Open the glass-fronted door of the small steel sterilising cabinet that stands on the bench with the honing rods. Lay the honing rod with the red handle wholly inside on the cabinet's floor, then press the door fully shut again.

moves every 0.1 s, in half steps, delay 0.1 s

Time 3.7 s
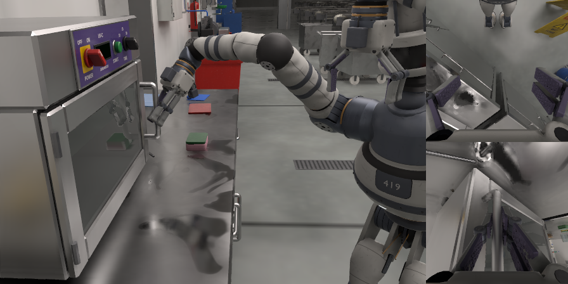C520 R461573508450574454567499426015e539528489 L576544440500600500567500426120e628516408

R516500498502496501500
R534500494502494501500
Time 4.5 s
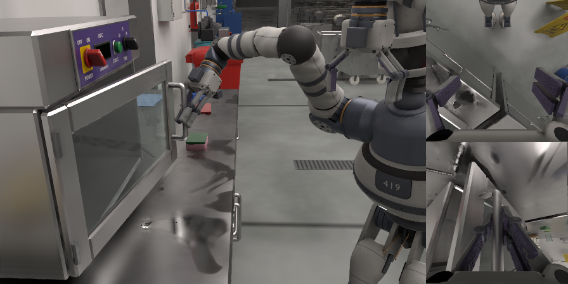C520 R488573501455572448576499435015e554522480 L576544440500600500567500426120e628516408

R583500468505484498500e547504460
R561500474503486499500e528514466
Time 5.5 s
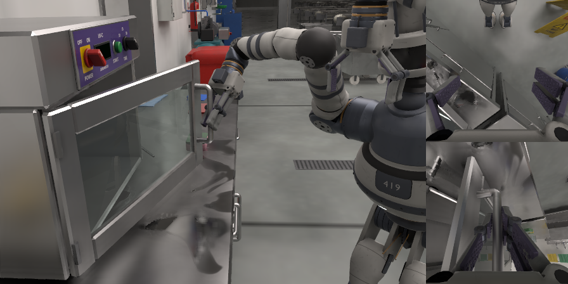C520 R499573496460573445580498440015e561524474 L576544440500600500567500426120e628516408

hold
hold
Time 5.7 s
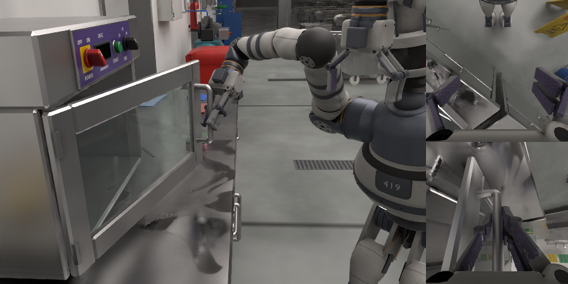C520 R499573496460574445580499441042e561524474 L576544440500600500567500426120e628516408

hold
R505490504500500500500
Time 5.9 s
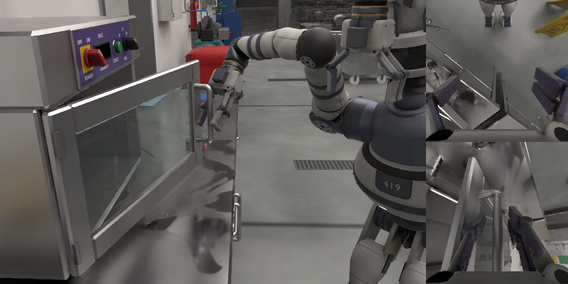C520 R499573496460574445580500441041e561524474 L576544440500600500567500426120e628516408

R514474514498502499500
R522462537498508493500
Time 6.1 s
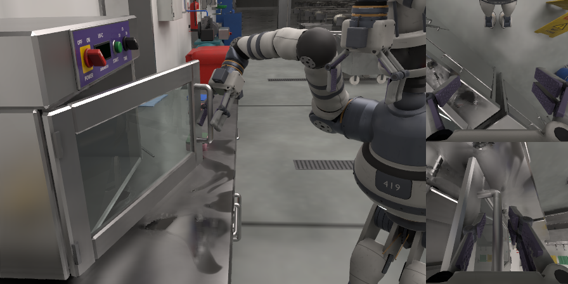C520 R500571498460574445580499440041e562523474 L576544440500600500567500426120e628516408

R530460561500516483497e497476531
R524476578501530470500 L489508506511496500500
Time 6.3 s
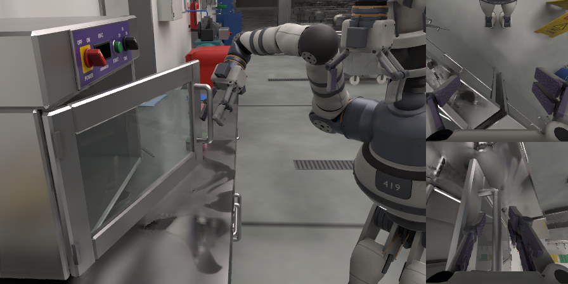C520 R502568501460575446578497438041e562520477 L577544440500600500567500426120e628516408

R509498583500546461500 L469520514526490499487
R491516580497556458500 L448532523544482498500
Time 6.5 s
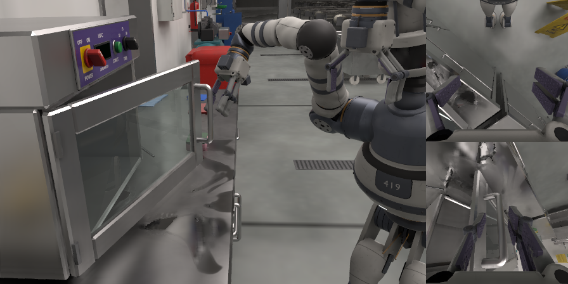C520 R504566511463580452566486426038e559519481 L574546441500600507569505428120e627518406

R478524573494562461500e441516526 L431540533557476496474
R468524567488564465500e435520529 L422542541564472495500
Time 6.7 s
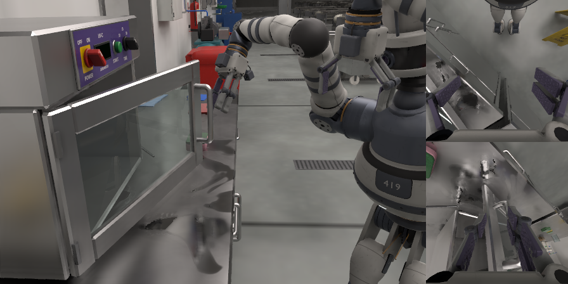C520 R502568519466584458547477415038e554520483 L568550444500597525574517435111e623522403

R460524560483564468500e437520536 L419542544567470494460
R453524555477564472500e440518543 L416538545568466492475
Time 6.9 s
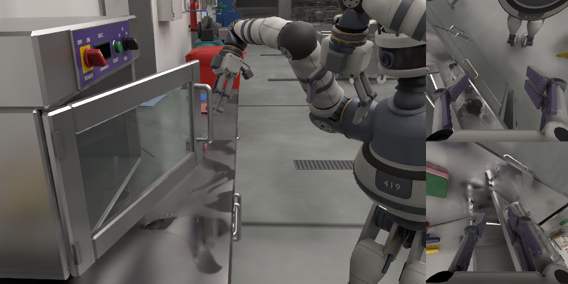C520 R498570525467586461525468409038e547522487 L560554448499589546581528448083e619528399

R448524551473564475497e444520545 L414538546566464491472
R447520548473562477500e450518547 L414534546564464488500
